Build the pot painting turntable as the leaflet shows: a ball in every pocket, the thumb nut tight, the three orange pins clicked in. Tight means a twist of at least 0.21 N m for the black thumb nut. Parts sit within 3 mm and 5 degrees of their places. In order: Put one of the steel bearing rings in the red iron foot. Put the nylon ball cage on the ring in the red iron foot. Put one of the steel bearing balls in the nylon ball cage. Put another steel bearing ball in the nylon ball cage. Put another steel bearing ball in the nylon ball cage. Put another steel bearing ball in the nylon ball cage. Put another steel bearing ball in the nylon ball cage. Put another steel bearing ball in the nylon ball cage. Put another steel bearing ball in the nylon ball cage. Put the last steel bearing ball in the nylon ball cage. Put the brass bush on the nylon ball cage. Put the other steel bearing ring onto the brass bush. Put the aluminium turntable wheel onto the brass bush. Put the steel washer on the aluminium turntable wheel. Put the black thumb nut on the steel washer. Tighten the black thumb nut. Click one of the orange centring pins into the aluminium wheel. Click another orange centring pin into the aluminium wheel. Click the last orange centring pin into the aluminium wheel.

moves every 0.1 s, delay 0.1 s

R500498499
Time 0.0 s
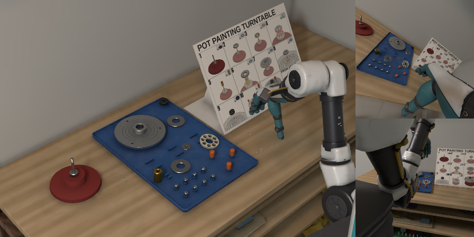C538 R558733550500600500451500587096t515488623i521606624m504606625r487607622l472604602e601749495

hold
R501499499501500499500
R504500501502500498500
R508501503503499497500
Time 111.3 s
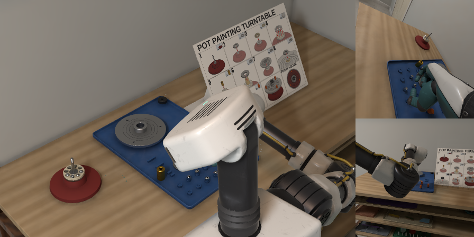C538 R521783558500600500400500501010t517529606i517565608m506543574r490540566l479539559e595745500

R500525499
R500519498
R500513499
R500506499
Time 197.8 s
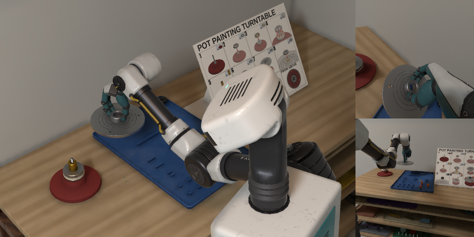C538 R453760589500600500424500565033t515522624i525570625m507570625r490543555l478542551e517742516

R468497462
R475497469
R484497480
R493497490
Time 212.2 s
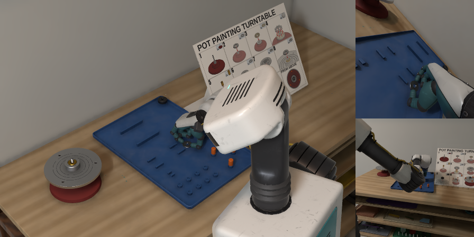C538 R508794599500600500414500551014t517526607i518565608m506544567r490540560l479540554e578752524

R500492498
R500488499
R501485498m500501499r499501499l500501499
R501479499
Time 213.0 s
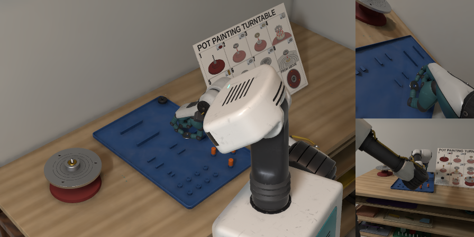C538 R507781598500600501414500552014t517526607i518566608m506545564r490541557l478541552e581746528

R470460483
R458474476
R453486473
R451494472
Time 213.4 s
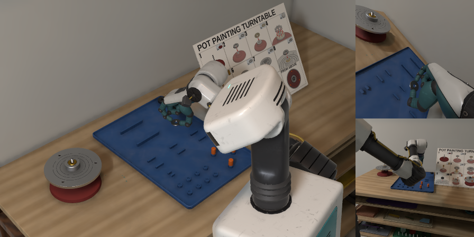C538 R495768591500600500414500552014t517526607i518566608m506545564r490541557l478541552e565751527

R451497473500500500500
R451498473
R450498472
R451498472500500500500
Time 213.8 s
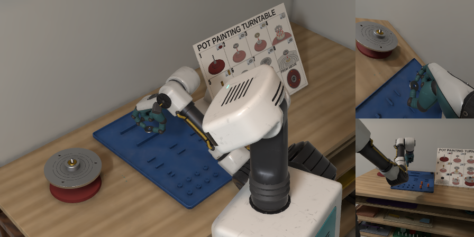C538 R475767581500600500414500552014t517526607i518566608m506545564r490541557l478541552e542757518

R451498472
R451498472
R450498472
R451498472
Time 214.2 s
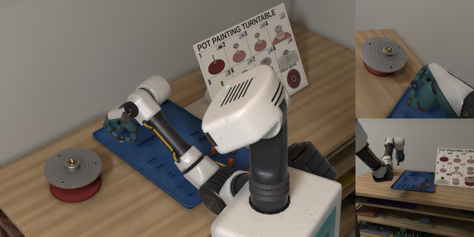C538 R456767571500600500414500552014t517526607i518566608m506545564r490541557l478541552e522755507

R451498472
R453498473
R455498475
R464498479
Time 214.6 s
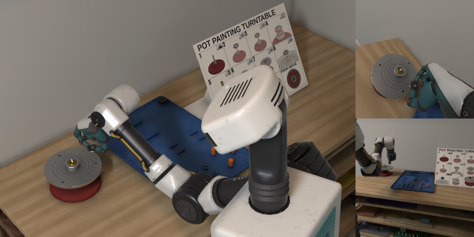C538 R437767560500600500414501552014t517526607i518566608m506545564r490541557l478541552e508749498

R474498484
R487498491
R495498496
hold
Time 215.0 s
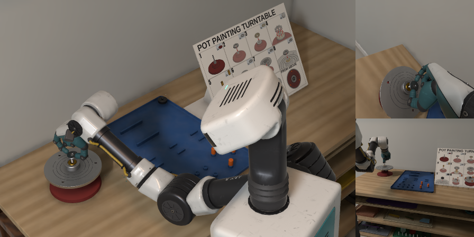C538 R428767555500600500414500552014t517526607i518566608m506545564r490541557l478541552e504746494

hold
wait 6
R500500499
R500502499
R501503499
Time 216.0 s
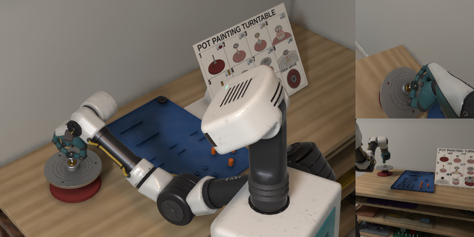C538 R427767556500600500414500552014t517526607i518566608m506545564r490541557l478541552e504747494

R501504499
R501504499
R500504499
R500504499
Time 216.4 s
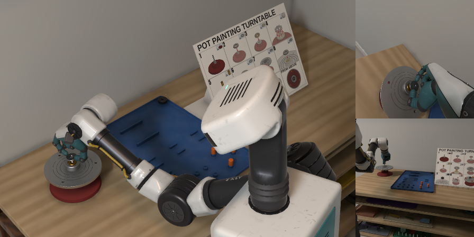C538 R428770556500600500414500552014t517526607i518566608m506545564r490541557l478541552e505747494

R500504499
R501504499
R501503499
R500502498
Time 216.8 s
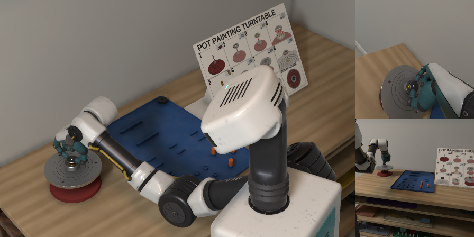C538 R428772556500600500414500552014t517526607i518566608m506545564r490541557l478541552e505748494

hold
R500499498
hold
hold
Rt500502499r500501500
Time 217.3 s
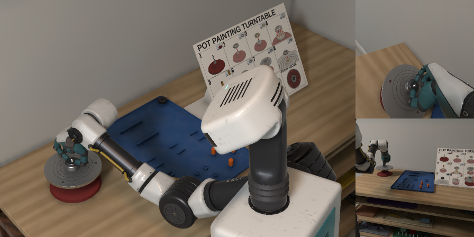C538 R428773556500600500414500552014t517526607i518566608m506545564r490541557l478541552e505748494

Rt500501499i500498499
Rt500499500i500501500r500499500
Rt500497500i500503500r500499500
Rt499494501i499505500
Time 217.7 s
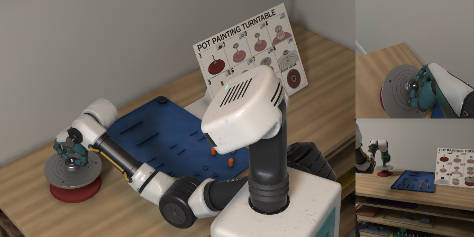C538 R428773556500600500414500552015t517525607i518566608m506545564r490541558l478541552e505748494

Rt499496500i499507500m500499504r500500503l501498502
Ri499505499m500499507r500500504l501498503
Rt500500499i500502499m500499507l501498503
Rm500500506r500500502l500499505
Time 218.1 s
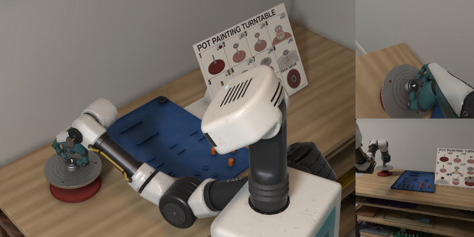C538 R428773556500600500414500552022t516521607i517573608m506543570r490541561l479539555e505748494

Rr500500502
R501497499r500500502l500500503
R502487500m500500501r500500502
R505475502r500500502l500500501
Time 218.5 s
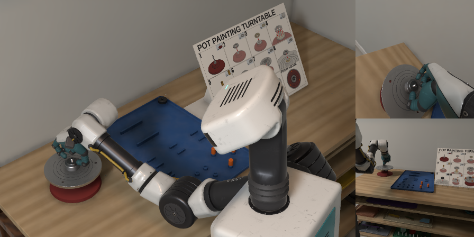C538 R428772556500600500414500552022t517521607i517572607m506543574r490541563l478539558e505748494

R516467508500505500500r500500502
R529468515500510500500r500500502
R542477523500514500500
R549488528500516500500
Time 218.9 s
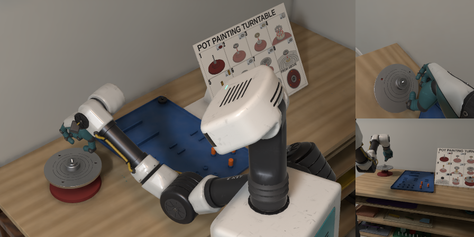C538 R440760563499600500422500563022t517521607i517572607m506543574r490541566l478539559e508748498

R552496529500517499500
R553497529500518499500
R552497529500517500500
R553498530500517500500
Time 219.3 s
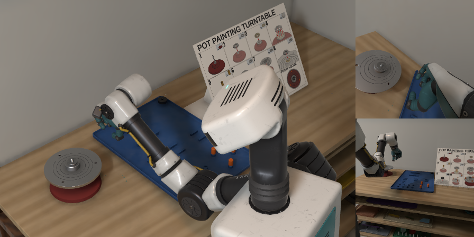C538 R458760573500600500437500578022t517521607i517572607m506543574r490541566l478539559e520754506

R552498530500517500500
R553497529500517499500
R553497529500517499500
R553497529500517499500
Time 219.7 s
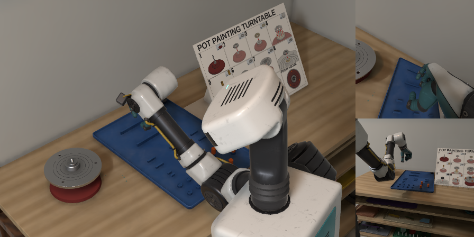C538 R481760587500600500459500591022t517521607i517572607m506543574r490541566l478539559e534756515

R553497530500518500500
R552497530500517500500
R551498528500517500500
R549497527501516500500
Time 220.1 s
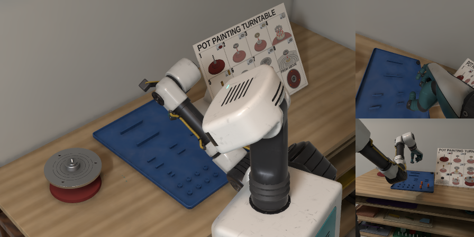C538 R499759598500600499478500598022t517521607i517572607m506543574r490541566l478539559e551753524

R541497522501513500500
R531497517500510499500
R517498508500506500500
hold
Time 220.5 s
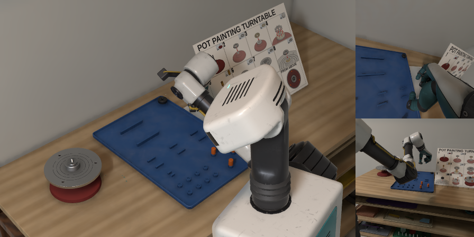C538 R512759605500600500493500600022t517521607i517572607m506543574r490541566l478539559e561750528

R501498499
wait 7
Ri500501501
Rt501497506i500506508m500500508
Rt501486515i501518516m499508528
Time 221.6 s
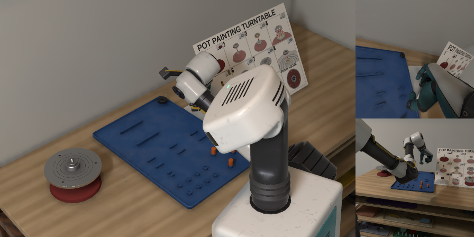C538 R512759605500600500493500600023t517521608i517574610m506543575r490541566l478539559e562750528

Rt501475516i503527515m499535546
Rt498472510i504526507m500557541
Rt500479502i503514501m501547524
Rt498490500i504503501m501530505
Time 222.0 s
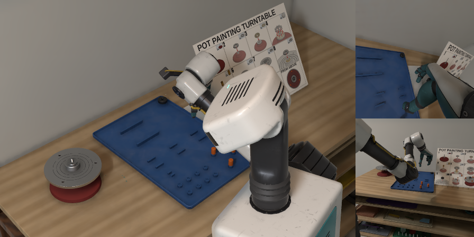C538 R512759605500600500493500600091t517492624i520605624m506592625r490541566l478539559e562750528

Rt499496499i504501500m501514500
Rt498499500i503501500
Rm500505500
hold
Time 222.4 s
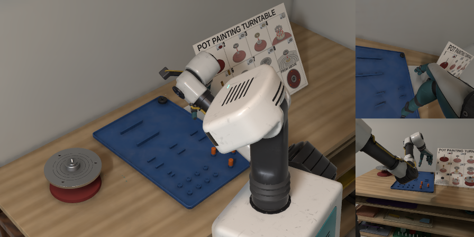C538 R512759605500600500493500600096t515488623i524606624m506606625r490541566l478539559e562750528

B498496506
B496489517
B493481529
B491474539
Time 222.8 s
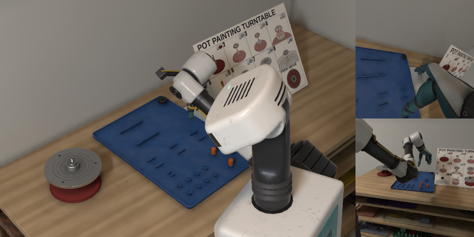C538 R507759606500600500489500599096t515488623i524606624m506606625r490541566l478539559e561750531

B489467548
B488462555
B486459561
B486456565
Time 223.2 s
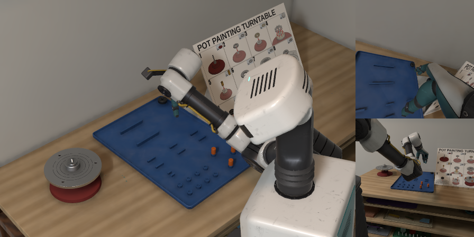C538 R491759608500600500473500596096t515488623i524606624m506606625r490541566l478539559e556750542

B486455566
B486457564
B487461559
B488464553
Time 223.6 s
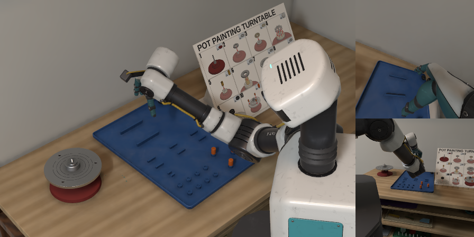C538 R472759606500600500456500590096t515488623i524606624m506606625r490541566l478539559e547750554

B490470544
B492478534
B495485523
B498493512
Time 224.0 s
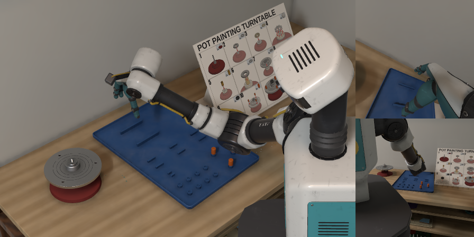C538 R461759604500600500447500585096t515488623i524606624m506606625r490541566l478539559e541750559

hold
hold
hold
hold
